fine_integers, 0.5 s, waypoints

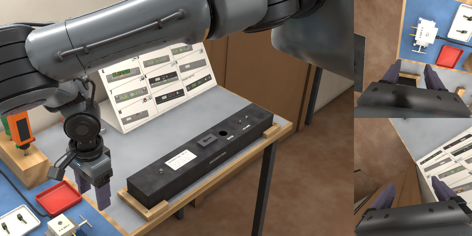R 580 -331 237, 0 0 -100, 36 93 0, 94. L 316 385 118, 0 0 -100, 100 4 0, 61. Base. Camera -323 736 835, 59 -56 -58, -69 -73 0
58025,-33052,23690,-5721,-30883,-36,9400,31567,38534,11826,21734,22652,-34,6084,0,0,0

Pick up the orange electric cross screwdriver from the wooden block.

58060,-33026,23706,-5723,-30883,-31,9400,38880,39005,19827,21577,22072,-827,6084,-4,7,1
